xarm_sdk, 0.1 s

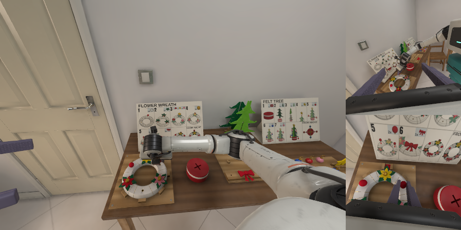R 531 -249 849, 40 -28 -87, -58 -81 -1, 20. L 437 97 1164, 3 -96 -28, -100 -2 -3, 128. Base. Head -36 30. Camera 143 -53 1364, 70 -51 -50, -59 -81 0
right.set_servo_cartesian([530.8, -248.9, 849.2, -179.6, -29.3, -35.9])
right.set_gripper_position(135)
left.set_servo_cartesian([437.4, 97.5, 1164.3, -174.7, -73.6, -94.0])
left.set_gripper_position(850)
base.move(0.0, 0.0, 0.0)
head.move(-35.9, 30.1)

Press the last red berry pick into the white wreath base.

right.set_servo_cartesian([530.5, -249.2, 848.3, -179.5, -29.2, -36.0])
right.set_gripper_position(105)
left.set_servo_cartesian([437.4, 97.4, 1164.3, -174.8, -73.6, -93.9])
base.move(-0.1, 0.1, 0.0)
head.move(-35.8, 30.1)
